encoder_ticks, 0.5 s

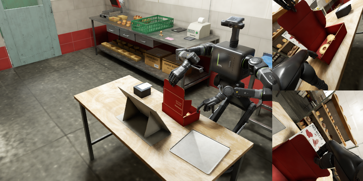R joints 96 4 -75 69 39 -85 44, 643 16 1115, 28 -26 -92, 95 21 23, 0, tips 16 42 124, 20 54 126, 5 53 125, -13 51 122, -28 51 109. L joints 70 62 -81 120 49 -47 38, 469 179 903, 13 -8 -99, -85 50 -15, 96, tips 15 11 123, 24 -104 124, 6 -104 125, -10 -40 66, -21 -39 60. Torso joints 291. Base. Camera 1600 1042 1879, -46 -73 -50, -84 55 -4
3143,2093,1193,2830,2487,1082,2547,0,16,42,124,20,54,126,5,53,125,-13,51,122,-28,51,109,2842,2749,1131,3409,2606,1514,2485,96,15,11,123,24,-104,124,6,-104,125,-10,-40,66,-21,-39,60,291,0,0,2048

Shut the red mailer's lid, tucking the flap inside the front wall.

3135,2103,1174,2859,2433,1105,2580,0,19,74,106,20,33,115,5,44,120,-12,44,119,-28,49,109,2841,2746,1129,3406,2608,1512,2483,96,15,11,124,24,-98,126,6,-104,125,-10,-40,66,-21,-39,59,291,0,0,2048
